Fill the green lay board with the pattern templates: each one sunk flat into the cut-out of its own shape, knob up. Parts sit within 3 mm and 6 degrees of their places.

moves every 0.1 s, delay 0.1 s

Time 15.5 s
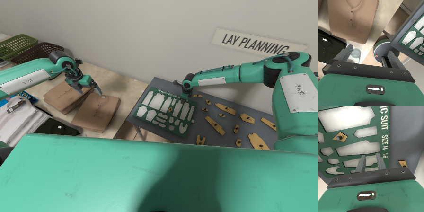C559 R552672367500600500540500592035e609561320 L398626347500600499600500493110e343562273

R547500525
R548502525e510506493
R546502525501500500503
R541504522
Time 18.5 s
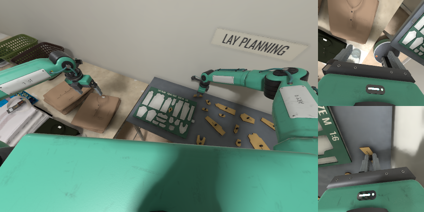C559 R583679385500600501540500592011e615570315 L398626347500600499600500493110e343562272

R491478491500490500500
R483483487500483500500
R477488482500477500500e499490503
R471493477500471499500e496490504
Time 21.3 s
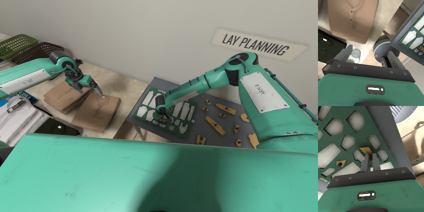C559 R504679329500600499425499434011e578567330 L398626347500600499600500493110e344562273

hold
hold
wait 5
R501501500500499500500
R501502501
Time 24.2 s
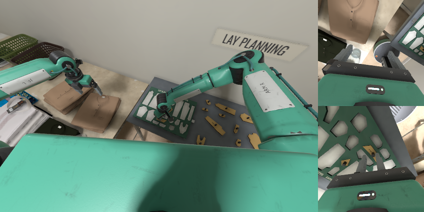C559 R510674331500600499417500445028e585564329 L398626348500600499600500493110e344562273

R538496509500530500500
R544497510500534500503e539497488
R546497510500536500500e540495486
R546497511500536500500
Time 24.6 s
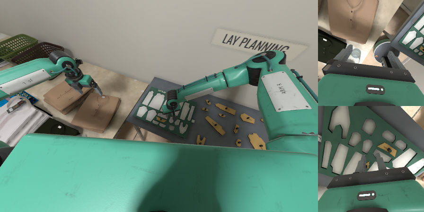C559 R525673334500600499401500484032e601562324 L398626347500600499600500493110e344562273

R545498511501536500500
R545498510501536500500
R546499510500536500500
R546499511500536500503e532499479
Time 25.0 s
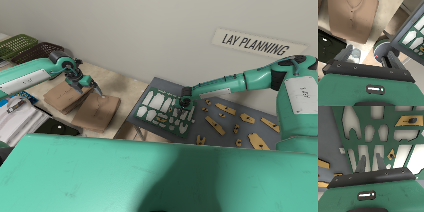C559 R547672340500600500410500544032e618562315 L398626348500600499600500493110e343562273

R546500511500536500500e528498480
R545500511500536500500e526498480
R545501511500536500500
R545501511500536500503
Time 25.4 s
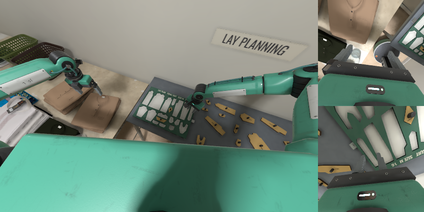C559 R566672345499600500447500585035e630562306 L398626348500600499600500493110e343562273

R546502510500536500500
R545503510500535500500e516502483
R540505509500532499500e511501488
R534506507500527499500
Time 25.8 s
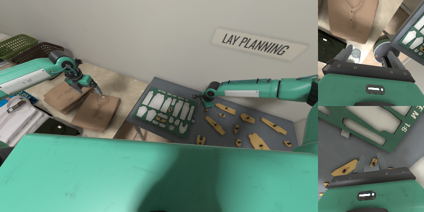C559 R583674350499600500491500600038e637563298 L398626348500600499600500493110e343562273

R524506505500519500500
R515506503500512500503
R507504501
R502501500501501500500
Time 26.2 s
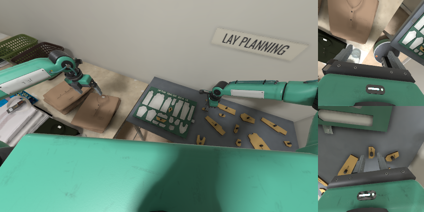C559 R592676352500600499517500599041e639564295 L398626348500600499600500493110e343562273

hold
hold
hold
hold
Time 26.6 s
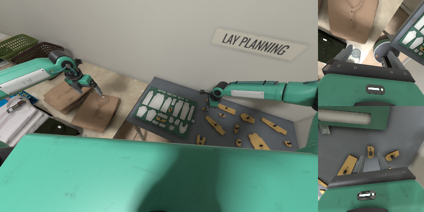C559 R592677352500600500517500599041e639564295 L398626348500600499600500493110e343562273

hold
hold
R499499499
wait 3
R500505498
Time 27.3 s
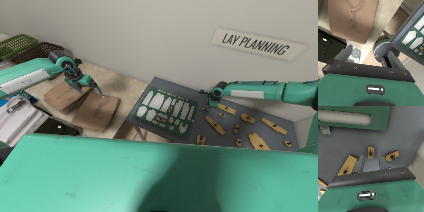C559 R592676352500600500517500599041e639564295 L398626348500600499600500493110e343562273

R499511498
R499512498
R500510499
R501508499
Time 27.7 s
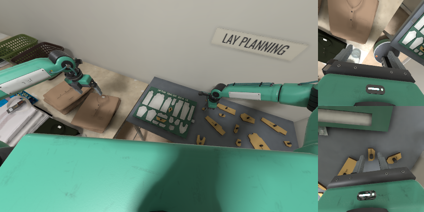C559 R592681351500600500517500599041e638567296 L398626348500600499600500493110e343562273

R500505499
R500502499
hold
hold
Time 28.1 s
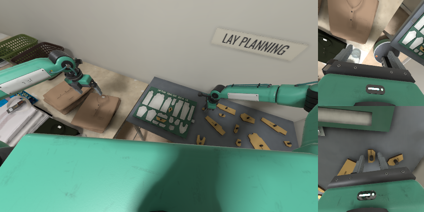C559 R592683351500600500517500599041e637568297 L398626348500600499600500493110e343562273

R500499499500500500460
hold
hold
hold
hold
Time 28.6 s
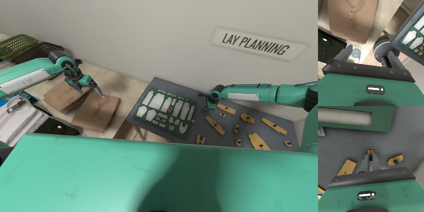C559 R592683351500600500517500599011e637568297 L398626348500600499600500493110e343562273

hold
R501488499
R500478499e503487499
R495475498500496500500
R490478495500490500500
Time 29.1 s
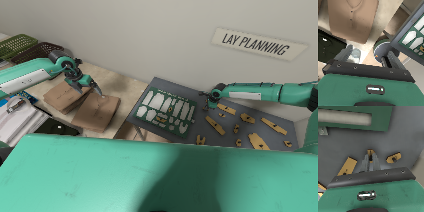C559 R591676351500600500514500599011e639564296 L398626348500600499600500493110e343562273

R481483493500482500500
R473488492500476500500
R466493490500470499500e486497516 L500499499
R462496488500465500500e483496519
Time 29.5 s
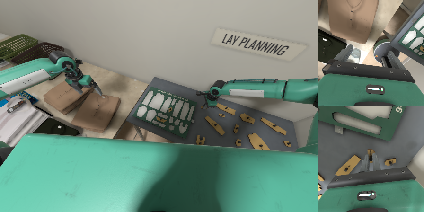C559 R582671349500600501486499599011e636561299 L398626348500600499600500493110e343562273

R459497487500463500500
R459497488500463500500
R460498487500463500500
R460499487500464500500e474499522
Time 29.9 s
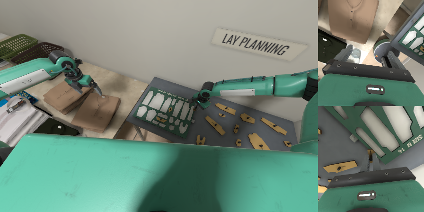C559 R564670344500600500436500577011e628561307 L398626348500600499600500493110e343562273

R460499487500464500500
R460498487500464500500
R460499487500463500500
R460499488500463500500e466500521
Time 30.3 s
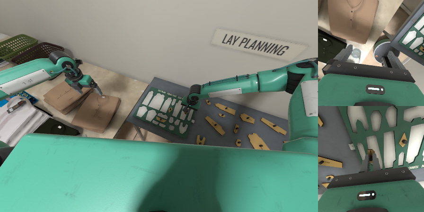C559 R544670338500600500403500524011e616561316 L398626348500600499600500493110e343562273

R460499488500464500500e465499520
R460500487500464501500e465499518
R461500487500463501500
R461500487500463500500
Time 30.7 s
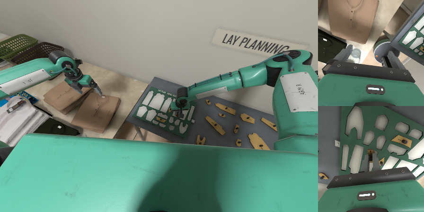C559 R529670334500600500403500477011e601560324 L398626347500600499600500493110e344562273

R460501487500463500500
R460501488500464500500
R460501488500464501500e458502510
R461502487500464501500e457500509
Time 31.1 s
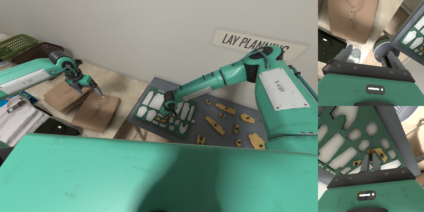C559 R509671328500600499435499424011e584561329 L398627347500600499600500493110e344562273

R465505489501468500500e461504506 Le501501503
R471508490501472500500e466510503
R480510493500480500500
R488514494500488501500
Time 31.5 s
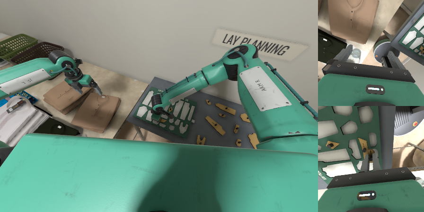C559 R496675325500600500472500404011e570563331 L398626347500600499600500493110e344562273

R495512497500494501500
R500509499500498500500
hold
R501501499
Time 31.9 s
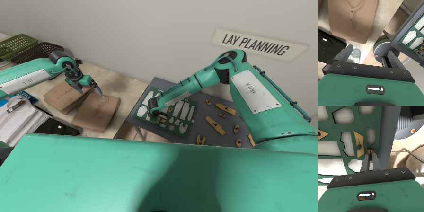C559 R495679324500600499477499403011e567566331 L398626347500600499600500493110e344562273

hold
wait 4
R501498499
hold
hold
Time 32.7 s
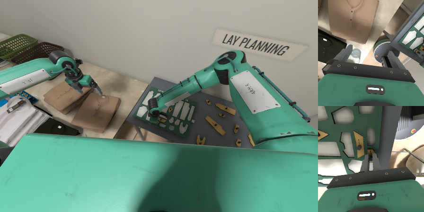C559 R495679324500600499477500403011e567566331 L398626347500600499600500493110e344562273

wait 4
R501502499
R501504499
R501504499500501500500
R501504499
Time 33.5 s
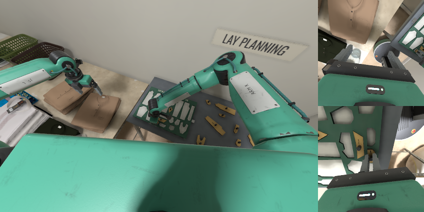C559 R495681324500600499476499403011e567567331 L398626347500600499600500493110e344562273

R501504499
R501504499
hold
hold
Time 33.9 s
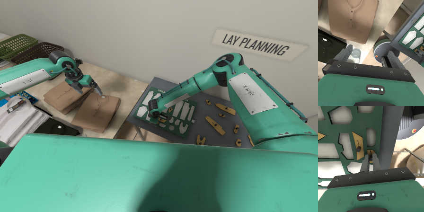C559 R495682325500600499476499403011e567569331 L398626347500600499600500493110e344562273

hold
R501500499500500500517
hold
hold
hold
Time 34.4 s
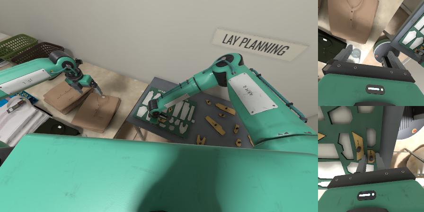C559 R495682324500600499476499403028e567569331 L398626347500600499600500493110e344562273

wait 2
R501490499
R502482498
R507481496
R514484492
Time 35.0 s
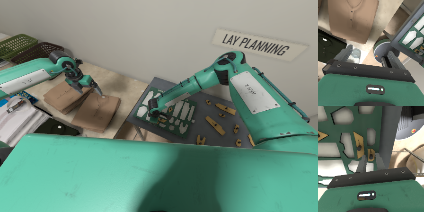C559 R495678324500600499476499403028e569565331 L398626347500600499600500493110e344562273

R524489487e519486500
R534493483500500500503
R541496479
R548497476
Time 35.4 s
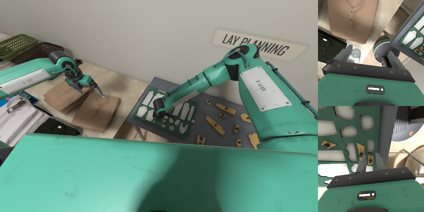C559 R507673318500600500476500403031e580560330 L398626347500600499600500493110e344562273

R550497474
R550498474500500500503
R550499474e547501484
R550500475500500499500e553508478
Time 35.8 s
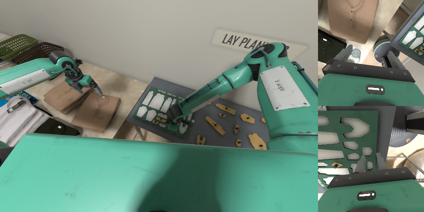C559 R530672306499600500476500403034e600558325 L398626348500600499600500493110e344562273

R550501474e556514471
R550502474500500500503e558512465
R550503474e557510459
R549504475e554509454
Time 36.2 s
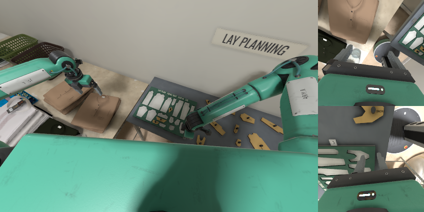C559 R551673295499600500476500403037e625563310 L398626348500600499600500493110e343561273

R544505477500500499500e546508455
R537506480500500499503e539507457
R526506487e526504469
R517506492
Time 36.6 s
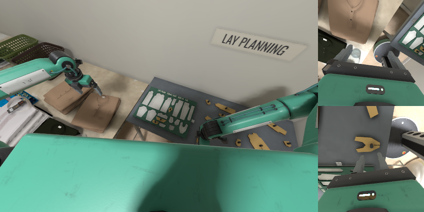C559 R566675288500600500476500403040e642566292 L398626348500600499600500493110e343562273

R508504496
hold
hold
hold
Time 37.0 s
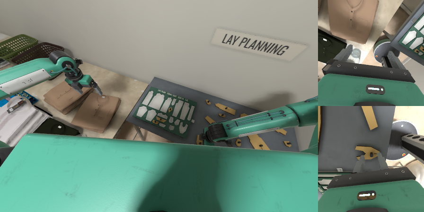C559 R569677287500600500476500403040e643566290 L398626348500600499600500493110e343562273

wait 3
R500500499
hold
hold
R499505499
R498511499
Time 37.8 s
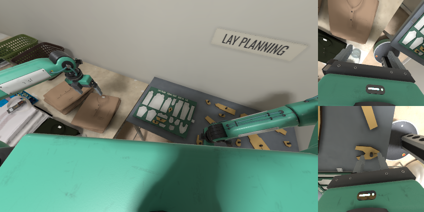C559 R569678287500600500476500403040e643567291 L398626348500600499600500493110e343562273

R498513499
R500511500
R500508499
R501505499
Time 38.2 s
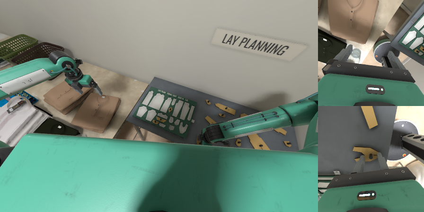C559 R568682287500600500476500403040e641571292 L398626348500600499600500493110e343562273

hold
hold
R500500499500500500460
hold
